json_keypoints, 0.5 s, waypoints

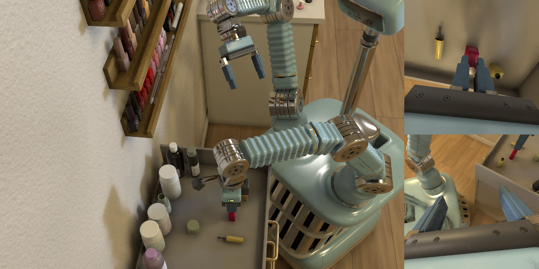R 284 -171 225, 15 73 -67, 99 -10 12, 94. L 538 66 74, 0 0 -100, -64 -77 0, 14. Camera 891 519 1101, -33 -54 -78, -80 59 -7
{"right": {"points": [265.8, -258.1, 304.8, 227.9, -165.0, 217.9, 340.5, -176.3, 231.5]}, "left": {"points": [538.2, 65.9, 194.3, 527.0, 53.0, 74.3, 549.0, 79.3, 74.3]}}

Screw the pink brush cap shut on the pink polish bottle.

{"right": {"points": [265.4, -258.2, 304.7, 227.7, -165.2, 217.8, 340.3, -176.5, 231.4]}, "left": {"points": [537.7, 66.5, 189.1, 528.0, 63.2, 69.1, 547.2, 69.0, 69.1]}}
